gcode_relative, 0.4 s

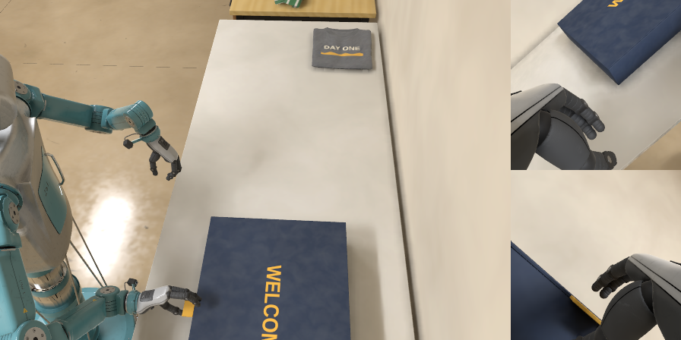R 466 -375 96, 78 -25 -58, 55 -18 82, 70, tips 15 4 125, 21 89 126, 4 89 125. L 454 70 187, -27 0 -96, -90 36 26, 28, tips 15 -25 124, 21 -68 125, 4 -69 125. Base. Camera 508 -1208 1434, 14 69 -71, 97 -22 -3

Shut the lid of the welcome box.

T1 G91 G1 X-15.8 Y2.9 Z1.0 A0.0 B0.0 C0.0 S69.9
T2 G91 G1 X0.0 Y0.0 Z0.0 A0.0 B0.0 C0.0 S28.6
